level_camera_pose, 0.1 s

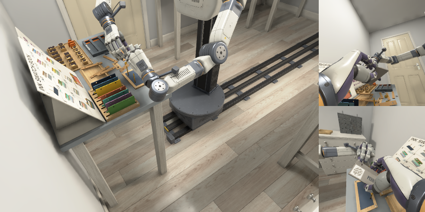R -178 516 838, 50 83 -24, -4 -26 -96, 55, tips 15 12 124, 21 82 126, 4 82 125, -13 81 122, -27 79 109. L -129 492 802, -30 20 93, 42 91 -6, 13, tips 15 -33 125, 23 -61 126, 7 -61 126, -10 -41 64, -21 -39 59. Base. Camera 1467, -5 72 69, 100 6 0
R456629460550583476496474404055t500500500i500500500m500500500r500500500l500500500 L468623450470520593542591494013t500500500i500500500m500500500r500500500l500500500 B500500500

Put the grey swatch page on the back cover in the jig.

R456629460550583476496474404040t500506499i500497500m500498500r500499500 L470622441470524592542590490013r500500501l500500501
